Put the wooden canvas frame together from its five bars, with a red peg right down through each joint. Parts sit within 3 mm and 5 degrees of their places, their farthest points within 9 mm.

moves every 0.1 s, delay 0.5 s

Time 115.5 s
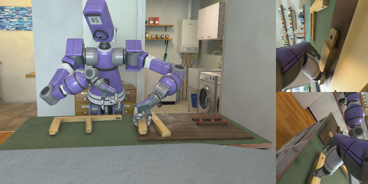C509 R464580600506591460599500515047t515505624i515589625m507543574r490540566e373567624 L506587548501567426600500501022t515480624i515430626m506456574r490460566e563535646

L459499508500492500500e486528493
L465503507500491500500m500500497r500499497e484530494
L471509508500493501500
L480512507499495501500m500500497r500499498
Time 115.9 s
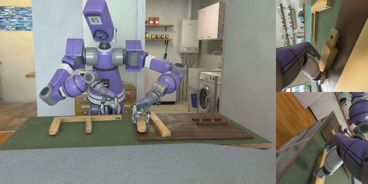C509 R464585598506591460599500516047t515505624i515589625m507543574r490540566e372568626 L503584549503567426600499504021t515479624i515431625m506456570r490459562e563532645

L491513505
L497509503m500499498r500499498
hold
hold
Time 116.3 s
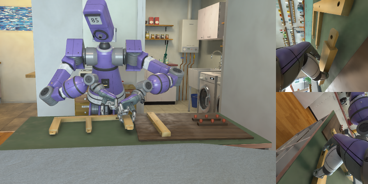C509 R464587598506591460599500516047t515505624i515589625m507543574r490540566e372569627 L487584552512567427599499515021t515479624i515431625m506456567r490459559e557541641

hold
L500502503501500498500
L498502505
L497501506501501499500
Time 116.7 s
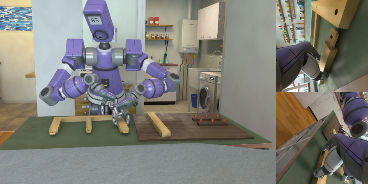C509 R465587598506591460599500516047t515505624i515589625m507543574r490540566e372569627 L481588555514567427598500519021t515479624i515431625m506456564r490458557e554548642

L498501505
L500501503
hold
hold
